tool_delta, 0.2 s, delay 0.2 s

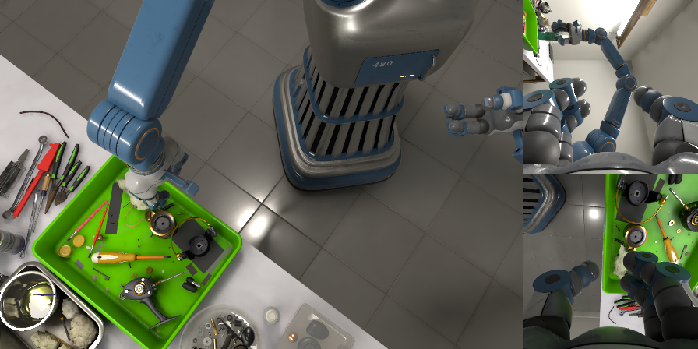R -178 706 220, 0 100 0, -58 0 -81, 24, tips 0 -24 116, 15 22 117, -15 22 117. L 351 616 311, -93 -34 -13, 36 -93 -11, 50, tips 0 37 116, 15 -35 117, -15 -35 117. Camera 901, 0 95 31, 100 0 0

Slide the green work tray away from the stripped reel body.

R500500535500500500501t500500500i500500500m500500500 L505467488500500500501t500500500i500500500m500500500
